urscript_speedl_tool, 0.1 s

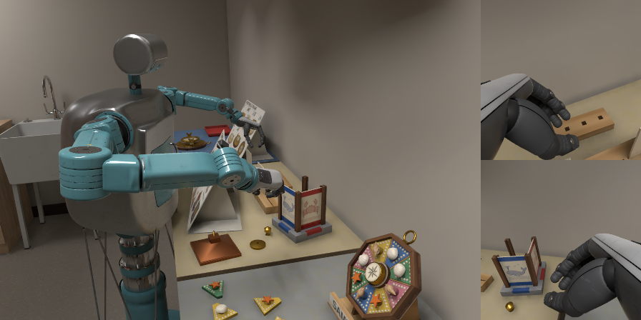R 46 396 917, -9 71 70, 99 0 13, 15, tips 15 32 124, 21 61 125, 4 62 126. L 50 462 1592, 13 87 -48, -97 1 -26, 23, tips 15 -28 125, 21 -66 125, 4 -66 125. Base. Camera 648, -1 32 95, 100 4 0

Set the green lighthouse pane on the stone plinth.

speedl(in_tool([0.000, 0.000, 0.000, 0.00, 0.00, 0.00]), a=5) # right
rq_move(215) # right
set_thumb([0.000, 0.000, 0.000]) # right
set_index([0.000, 0.000, 0.000]) # right
set_middle([0.000, 0.000, 0.000]) # right
speedl(in_tool([-0.196, 0.044, -0.099, -0.02, 0.23, 0.08]), a=5) # left
rq_move(195) # left
set_thumb([0.000, 0.000, 0.000]) # left
set_index([0.000, 0.000, 0.000]) # left
set_middle([0.000, 0.000, 0.000]) # left
set_base([0.000, 0.000, 0.00])
